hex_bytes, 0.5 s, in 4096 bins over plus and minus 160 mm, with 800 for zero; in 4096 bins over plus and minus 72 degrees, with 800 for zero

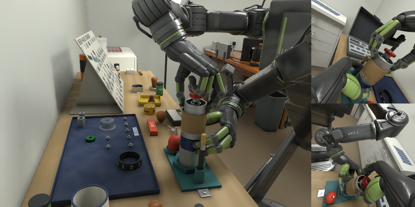R 95 183 501, 0 100 1, 94 1 -34, 41, tips 15 18 124, 24 73 125, 7 75 125, -10 40 61, -21 40 55. L 97 275 500, -89 37 -27, -29 -1 96, 47, tips 15 -16 124, 24 -78 125, 6 -78 125, -10 -43 56, -22 -42 50. Base. Camera 350, 1 35 94, 100 -3 0

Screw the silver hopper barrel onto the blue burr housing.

80A7FD8057FC7FCD89B9C80080080080080080080080080080280C7D87F98087DF80180C802800800800A8F800800800800800800800800800800800800800800800800800800
